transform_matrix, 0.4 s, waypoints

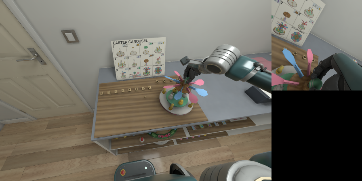R 466 -351 227, 0 -1 -100, 95 -30 0, 17, tips 14 31 124, 24 61 125, 6 66 125, -10 43 56, -22 42 50. Base. Camera 126 -17 618, 61 -9 -78, -15 -99 0
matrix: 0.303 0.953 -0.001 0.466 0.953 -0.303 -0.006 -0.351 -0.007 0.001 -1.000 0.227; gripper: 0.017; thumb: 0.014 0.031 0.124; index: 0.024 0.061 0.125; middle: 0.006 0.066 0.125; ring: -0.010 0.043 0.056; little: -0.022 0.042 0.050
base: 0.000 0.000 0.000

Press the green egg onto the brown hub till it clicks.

matrix: 0.303 0.953 0.001 0.466 0.953 -0.303 -0.007 -0.349 -0.006 0.003 -1.000 0.227; gripper: 0.002; thumb: 0.015 0.042 0.121; index: 0.024 0.056 0.124; middle: 0.005 0.058 0.122; ring: -0.010 0.042 0.056; little: -0.021 0.042 0.051
